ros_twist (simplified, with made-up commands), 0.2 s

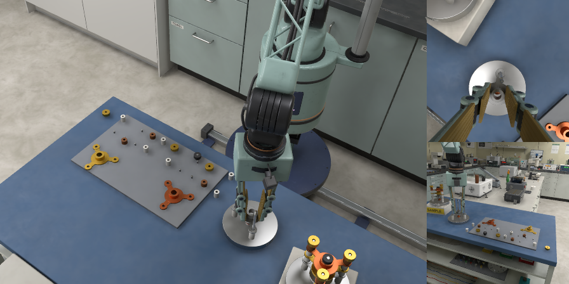R 841 59 942, 0 0 -100, 37 -93 0, 33. Base. Camera 1555 172 1939, -65 -21 -73, -34 94 4

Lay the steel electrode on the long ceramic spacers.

twist: {linear: {x: 0.000, y: 0.000, z: 0.000}, angular: {x: 0.00, y: 0.00, z: 0.00}}
gripper: {position: 0.042}
cmd_vel: {linear: {x: 0.000, y: 0.000}, angular: {z: 0.00}}
